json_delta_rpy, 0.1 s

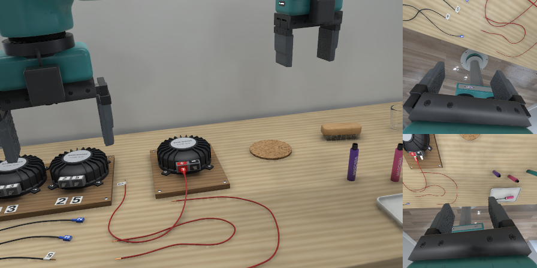R 697 -202 266, 1 0 -100, -1 -100 0, 70. L 578 197 238, 0 0 -100, 0 -100 0, 94. Camera 143 160 412, 87 -27 -40, -32 -95 -5

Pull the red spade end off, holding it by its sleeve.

{"right": {"position": {"x": 7.5, "y": 21.2, "z": -8.7}, "rotation": {"roll": 0.1, "pitch": -1.0, "yaw": -0.8}, "grip": 0.50}, "left": {"position": {"x": 0.0, "y": -0.1, "z": 0.0}}}
